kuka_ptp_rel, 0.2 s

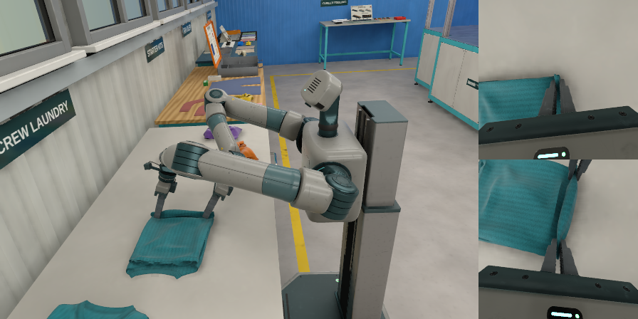R joints 108 19 -114 135 59 -75 123, 513 -35 824, 50 9 -86, 3 -100 -9, 9. L joints 109 0 -121 79 93 -64 79, 716 -47 822, 35 9 -93, 2 -100 -9, 8. Torso joints 557. Base. Camera 281 1071 1632, 7 -89 -46, -100 -4 -6

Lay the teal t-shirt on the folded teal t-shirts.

R: PTP_REL {A1 -0.11, A2 -0.04, A3 -0.03, A4 -0.03, A5 -0.11, A6 -0.03, A7 0.03}
R: GRIP(4.6)
L: GRIP(4.7)
